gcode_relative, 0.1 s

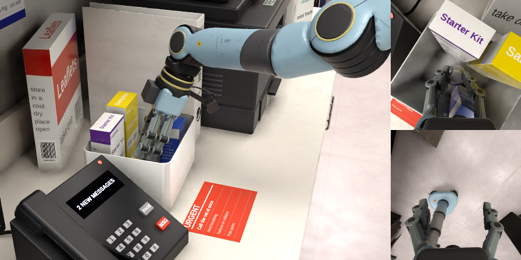R 516 -240 215, 0 0 -100, 0 -100 0, 104. L 399 702 75, 2 41 -91, 100 -5 0, 29. Camera -493 911 634, 82 -29 -49, -32 -95 3

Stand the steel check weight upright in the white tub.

T2 G91 G1 X0.0 Y0.0 Z-0.4 A0.0 B0.0 C0.0 S46.4
